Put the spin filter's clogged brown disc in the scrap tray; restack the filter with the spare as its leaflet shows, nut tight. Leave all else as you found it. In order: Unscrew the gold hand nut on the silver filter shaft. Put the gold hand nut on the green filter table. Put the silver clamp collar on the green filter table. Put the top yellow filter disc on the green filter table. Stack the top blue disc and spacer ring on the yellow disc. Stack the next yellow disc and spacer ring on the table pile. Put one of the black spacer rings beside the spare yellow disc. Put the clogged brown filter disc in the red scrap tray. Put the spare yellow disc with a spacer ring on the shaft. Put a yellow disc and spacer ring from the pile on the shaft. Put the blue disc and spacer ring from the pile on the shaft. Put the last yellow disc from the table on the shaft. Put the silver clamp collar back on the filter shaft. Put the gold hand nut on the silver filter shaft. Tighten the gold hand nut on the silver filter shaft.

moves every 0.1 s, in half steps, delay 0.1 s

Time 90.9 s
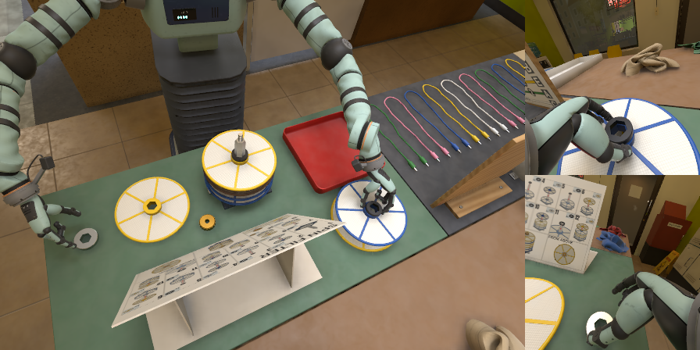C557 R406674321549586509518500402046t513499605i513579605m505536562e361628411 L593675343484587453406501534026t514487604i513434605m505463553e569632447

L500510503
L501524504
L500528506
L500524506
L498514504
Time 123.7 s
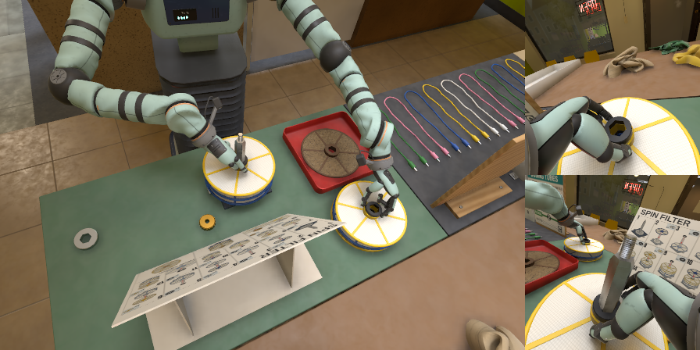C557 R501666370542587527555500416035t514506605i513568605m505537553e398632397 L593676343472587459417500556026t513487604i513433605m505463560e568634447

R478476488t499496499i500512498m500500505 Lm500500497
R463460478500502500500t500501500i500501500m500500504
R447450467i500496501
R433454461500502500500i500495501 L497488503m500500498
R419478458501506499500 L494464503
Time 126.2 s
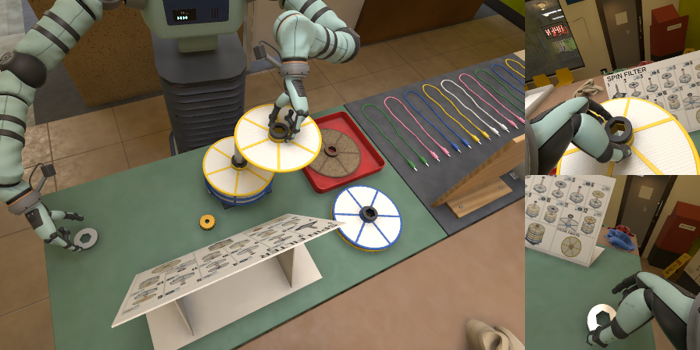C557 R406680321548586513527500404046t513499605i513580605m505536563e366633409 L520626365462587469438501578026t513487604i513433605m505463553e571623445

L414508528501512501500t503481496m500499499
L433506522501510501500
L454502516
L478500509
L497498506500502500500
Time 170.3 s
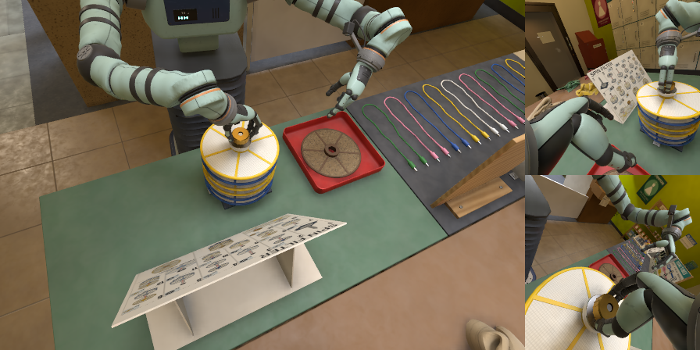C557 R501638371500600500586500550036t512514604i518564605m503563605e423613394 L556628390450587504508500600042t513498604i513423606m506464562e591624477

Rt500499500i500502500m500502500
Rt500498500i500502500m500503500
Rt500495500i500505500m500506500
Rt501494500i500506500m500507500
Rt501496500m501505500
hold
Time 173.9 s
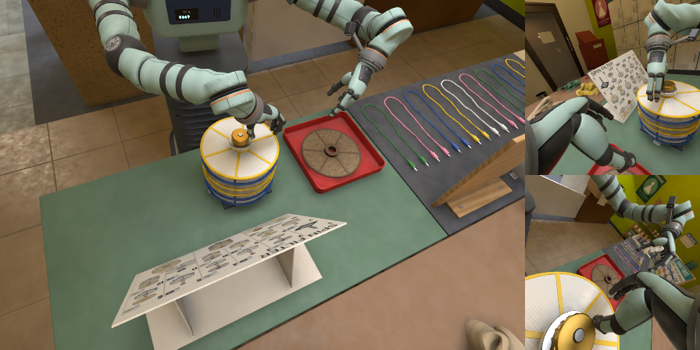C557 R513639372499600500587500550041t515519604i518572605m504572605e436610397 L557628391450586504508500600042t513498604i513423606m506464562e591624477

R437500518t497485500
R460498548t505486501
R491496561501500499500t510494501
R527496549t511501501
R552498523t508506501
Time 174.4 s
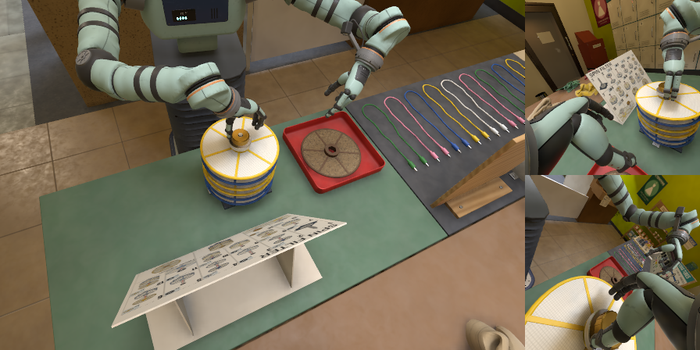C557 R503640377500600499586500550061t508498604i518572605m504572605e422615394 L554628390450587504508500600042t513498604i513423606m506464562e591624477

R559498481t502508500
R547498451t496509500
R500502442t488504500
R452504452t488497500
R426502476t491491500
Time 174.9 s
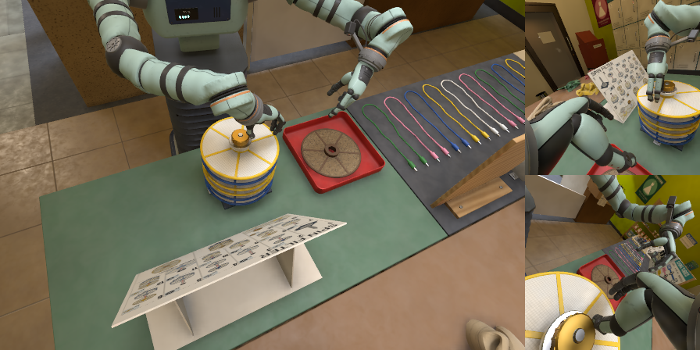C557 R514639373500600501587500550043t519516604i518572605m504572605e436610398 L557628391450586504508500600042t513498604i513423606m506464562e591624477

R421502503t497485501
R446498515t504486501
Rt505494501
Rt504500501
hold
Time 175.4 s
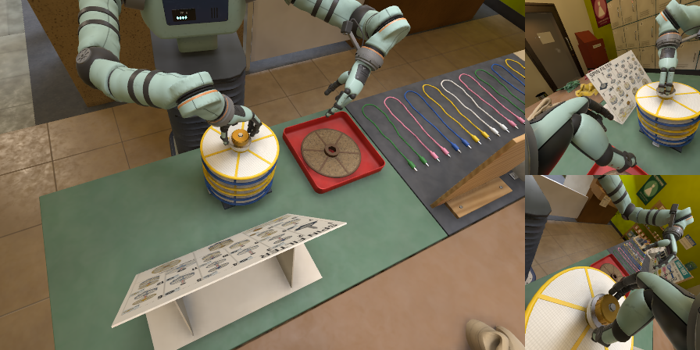C557 R501640371500600500586500550056t510504604i518572605m504572605e422615394 L555627391450587504508500600042t513498604i513423606m506464562e591624477

Rt502503500
hold
hold
hold
R496496504
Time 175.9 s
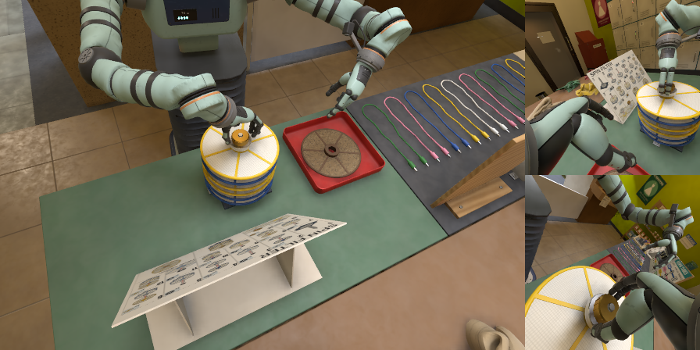C557 R501640371500600500586500550052t513507604i518572605m504572605e423615394 L555628390450587504508500600042t513498604i513423606m506464562e591624477

hold
R497496503
hold
hold
R497498503t500503500i500497500m500497500
R497500503t500509500i500492500m500492500
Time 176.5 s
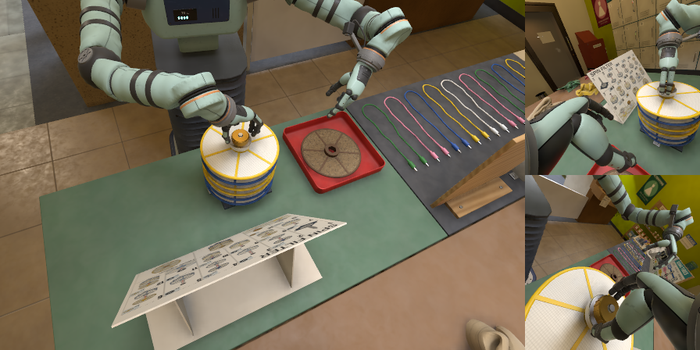C557 R501640371500600500586500550052t513507604i518572605m504572605e422615394 L556628390450587504508500600042t513498604i513423606m506464562e591624477

Rt500513500i500488500m500488500
Rt500512500i500488500m500488500
Rt500501500i499500500m500500499
Rt501512497i499495498m500498498
Rt502524493i499488496m500495497
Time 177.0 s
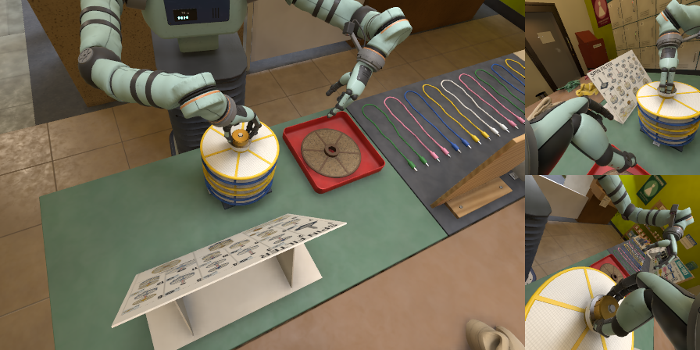C557 R501640371500600500586500550037t513513605i518563606m504563606e422615394 L556628390450587504508500600042t513498604i513423606m506464562e591624477

Rt502529492i500484496m500492498
Rt502527492
R499496501500506500500t502529491i499481495m500488497
R499496501500534500500
R499496501500562500500
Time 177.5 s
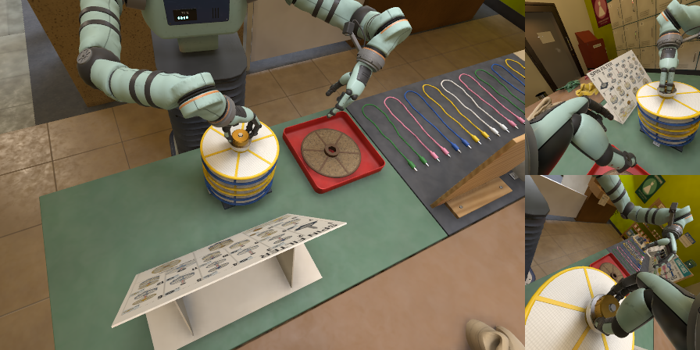C557 R501640371500600500589500545035t513516604i518562605m503563605e422615394 L556628390450586504508500600042t513498604i513423606m506464562e591624477

R497496500499572499500
R497496500499574499500
R496496501500576500500
R494496500500576500500
R494496500499576499500
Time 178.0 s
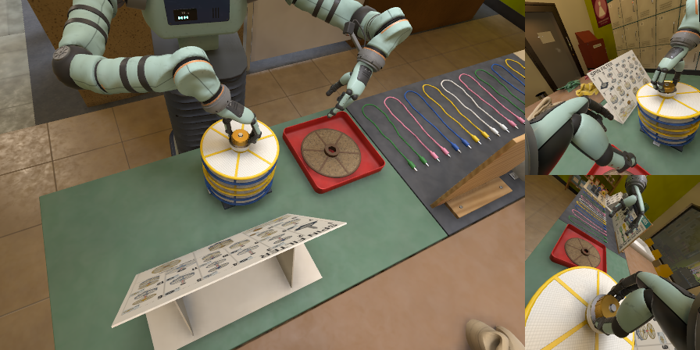C557 R501640371499600500597501477034t513516604i518562605m503564605e410614392 L556628390450586504508500600042t513498604i513423606m506464562e591624477

R494496500499576499500
R494496500500576500500
R493496501500576500500
R493496501500576500500
R493496501499572501500
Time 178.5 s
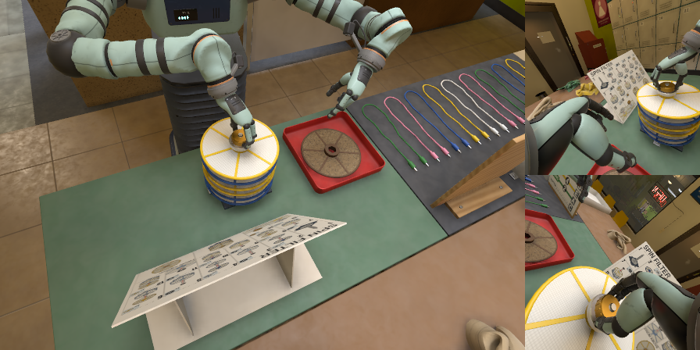C557 R502640371501600500558500419034t514517604i518563605m503564605e412605392 L556628390450586504508500600042t513498604i513423606m506464562e591624477

R491494503499544501500t500528491i499480495m501488497
hold
hold
hold
R490496501499516501500
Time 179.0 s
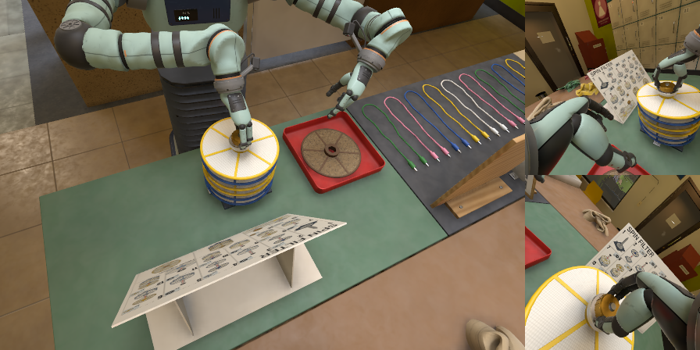C557 R502640371500600500535500406035t514517604i519564605m504565605e417600392 L556628390450586504508500600042t513498604i513423606m506464562e591624477

R492496500500530500500
R492496500501534501500
R490496501500534503500
R490494501499534501500
R490494501500536500500
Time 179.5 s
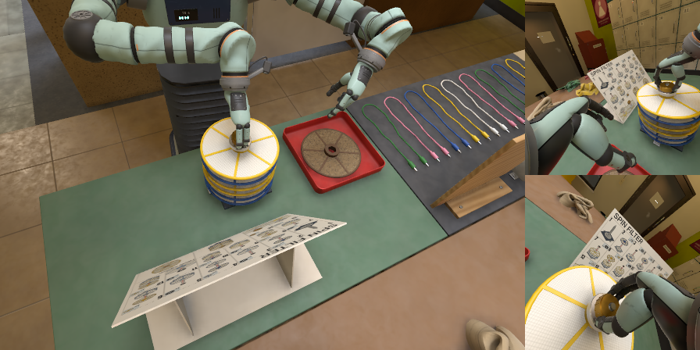C557 R502640371500600500508500400035t514517604i519564605m504565606e423596394 L556628390450586504508500600042t513498604i513423606m506464562e591624477

R490494501500536500500
R490494501500532500500
R490494501501520501500
hold
R489494502499502501500
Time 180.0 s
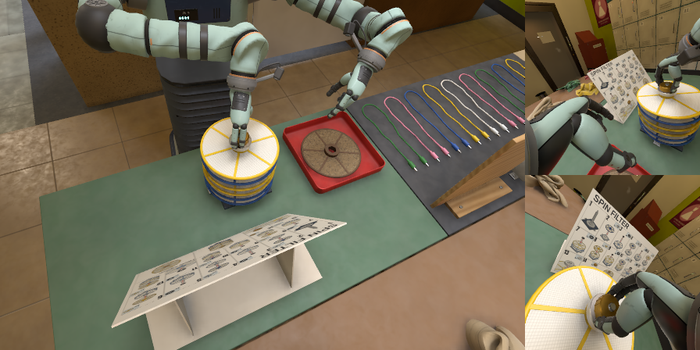C557 R502640371500600500483500401035t513517604i519563605m504565605e429591396 L556628390450586504508500600042t513498604i513423606m506464562e591624477

hold
hold
R494496503500500500500
hold
hold
hold
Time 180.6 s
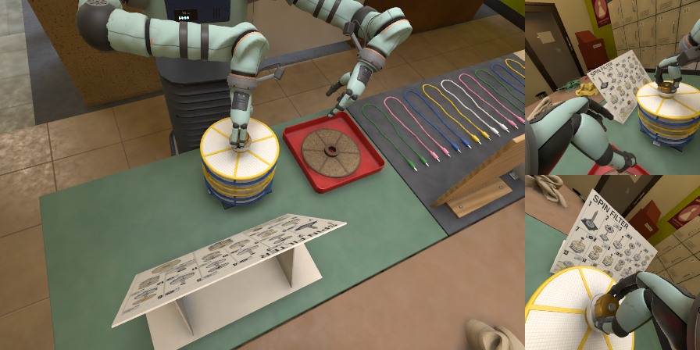C557 R502640371501600499483499401035t514517604i519563605m504564605e430591396 L556628390450587504508500600042t513498604i513423606m506464562e591624477

R497496503500500500500
hold
hold
hold
R497496503500500500500
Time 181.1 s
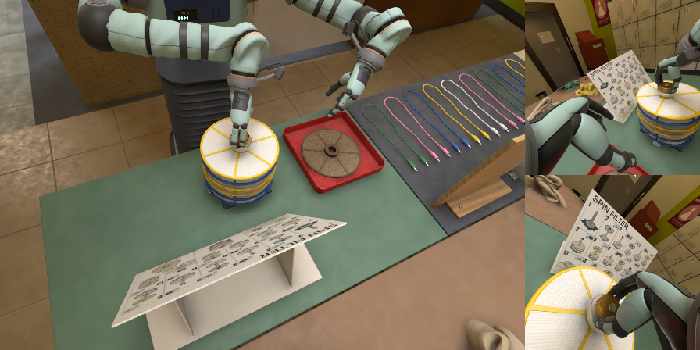C557 R502640371501600499483499401034t513517604i518563605m503564605e430591396 L556628390450586504508500600042t513498604i513423606m506464562e591624477

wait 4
Rt500516497i499489498m501493499
Rt500501500i500499500m500499500
Rt500499500i500501500m500501500
Rt500499500i500501500m500502500
Rt500499500i500502500m500502500
Rt500498500i500502500m500502500
Rt500492500i500508500m500507500
Rt500492500i499508500m500508500
Ri499504500m500506500
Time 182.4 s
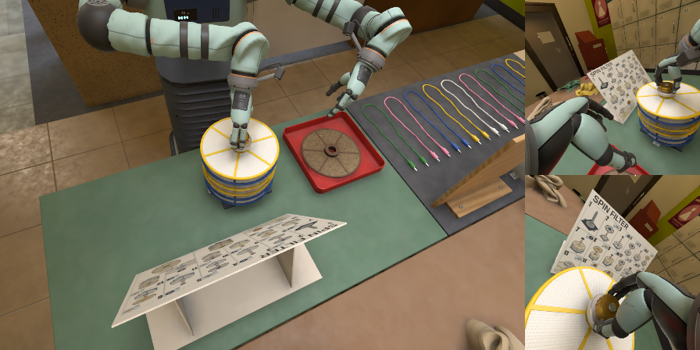C557 R502640371501600499483499401048t513510605i519570606m503571606e431591396 L556628390450587504508500600042t513498604i513423606m506464562e591624477

Rm500501500
R496496501500494500500t500499500m500498500
R490496501501484501500
R489496502501464501500
R491498503500434500500
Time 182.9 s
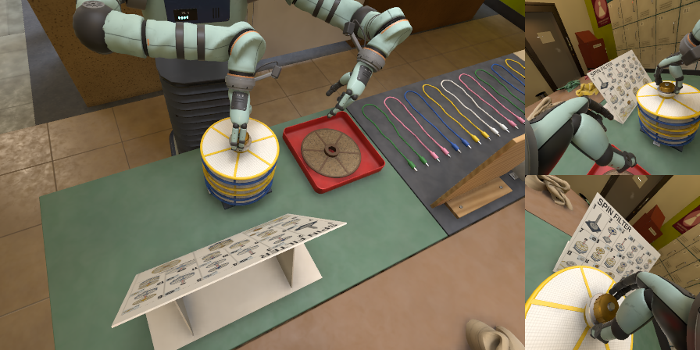C557 R502640371500600500489500401054t513506605i518572606m503573606e429592396 L556628390450586504508500600042t513498604i513423606m506464562e591624477

R494498500500412500500
R496498501500406500500
R497496503501404499500
R499496501501404499500
R499498501500404497500
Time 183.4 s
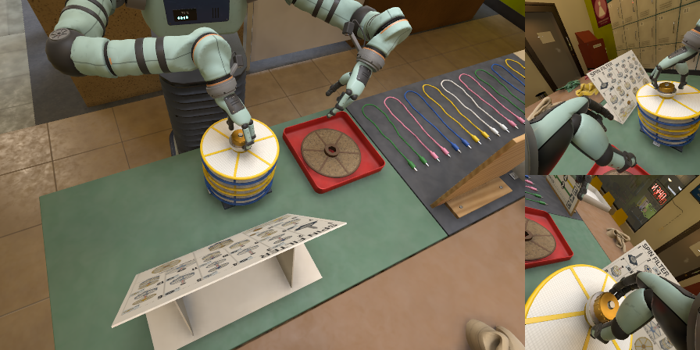C557 R501640371499600500563501422054t513506605i518572606m503573606e412604392 L555628390450587504508500600042t513498604i513423606m506464562e591624477

R497498500501406499500
R497498500501424499500
R499496501500462497500
hold
hold
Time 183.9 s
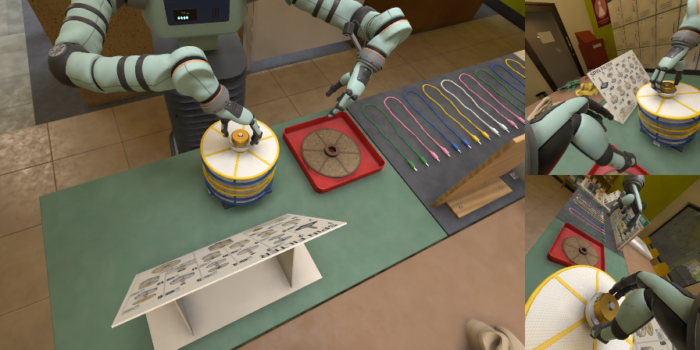C557 R501640371500600500598500482054t513506605i518572606m503573606e409613392 L556628390450587504508500600042t513498604i513423606m506464562e591624477

Rt500502500i500499500m500497500
R499498501t500508500i500494500m500492500
Rt500512500i500490500m500487499
Rt500511500i500489500m500487499
Rt500510500i500489500m500499500
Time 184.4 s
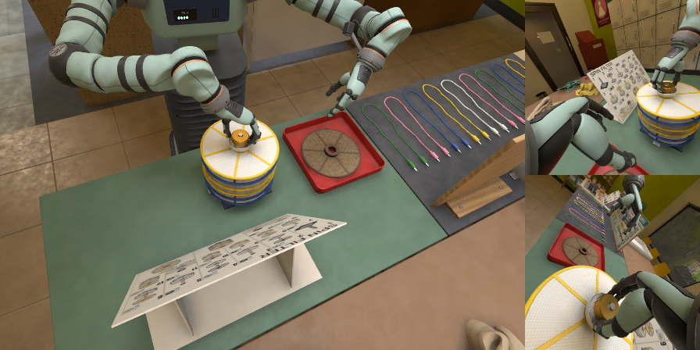C557 R501640371500600500598500482039t513514605i518566606m503565606e409613392 L556628390450587504508500600042t513498604i513423606m506464562e591624477

Rt501508499i500495499m500497499
Rt502520495i500489497m500493497
Rt502521494i499487496m501491497
Rt502519495i499488497m501492497
R498496504500506500500t502521495i499484497m501489498
R498496504500532500500
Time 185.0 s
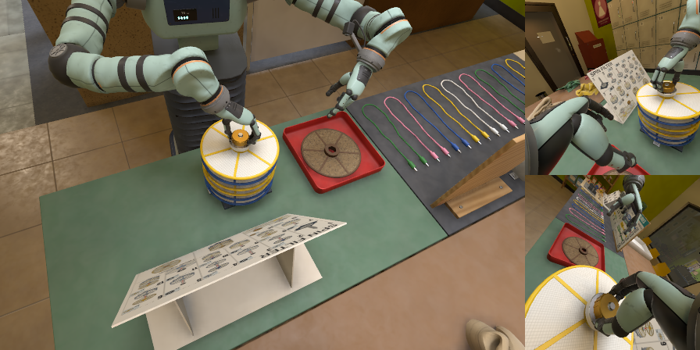C557 R501640371500600500598500482036t512515604i518564605m503564605e409613392 L556628390450587504508500600042t513498604i513423606m506464562e591624477

R497496503500558500500t503523495
R496496501500570500500t505526493i499483496m500488497
R496496501500572500500t506529491i499481495m500487496
R496496501500574500500t506530490i499480494m500486496
R494496503500574500500
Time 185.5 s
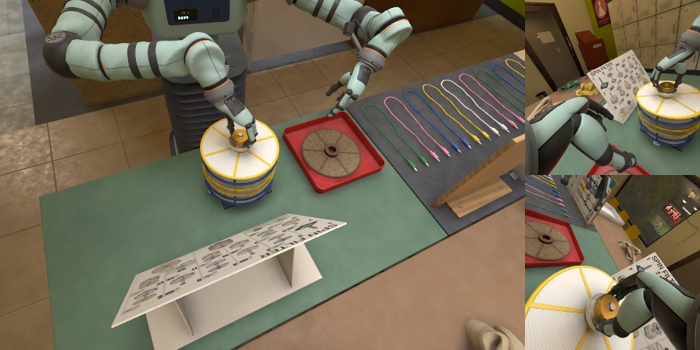C557 R501640371500600500573500432035t510516604i518563605m503563606e409606392 L556628390450586504508500600042t513498604i513423606m506464562e591624477

R494496503500574500500t507530490
R496496504499574501500
R496496504499574501500
R494496503499568501500
R494494503499542501500t510529491
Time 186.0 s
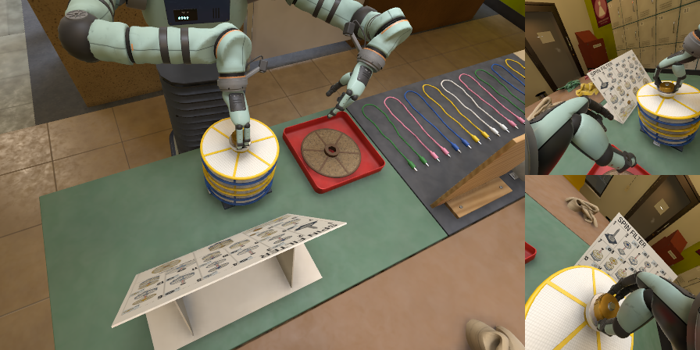C557 R502640371500600500513500401035t509516604i520563605m503564606e421595393 L556628390450586504508500600042t513498604i513423606m506464562e591624477

R494494503500516500500
hold
Rt512530490
R497496503500500500500
hold
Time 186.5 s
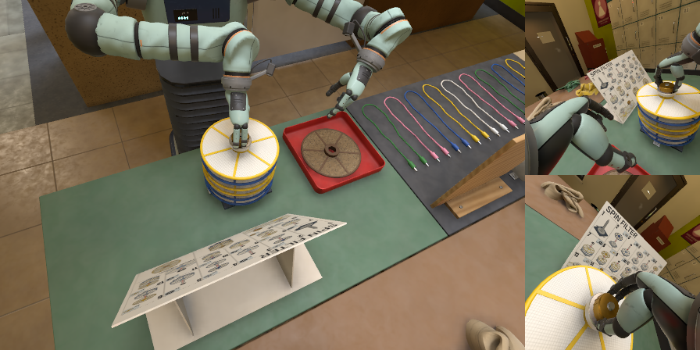C557 R501640371500600500501500400035t509516604i520563605m503563606e425592395 L556628390450587504508500600042t513498604i513423606m506464562e591624477

hold
hold
R497496503500500500500t512530490i497479494
hold
hold
hold
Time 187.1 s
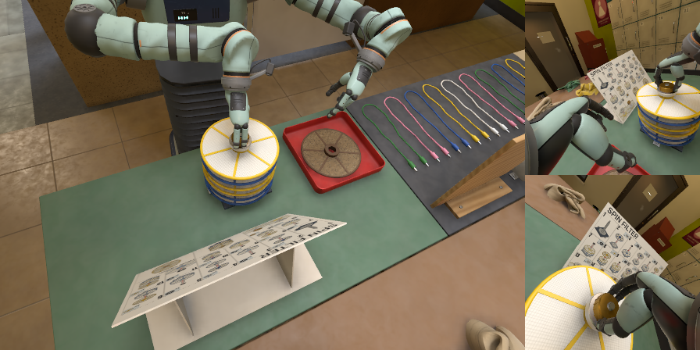C557 R501640371500600500503500400035t510516604i519563605m503563606e425593395 L556628390450587504508500600042t513498604i513423606m506464562e591624477

Rt512529490i498480494m500488496
R497496503500504500500t506515497i498490498m500494498
R496496504500506500500t500499500i500500501m501500500
R496496504500506500500i500501500m500501500
Rt500498500i500501500m500501500
R497496503t501498500i500501499m500502500
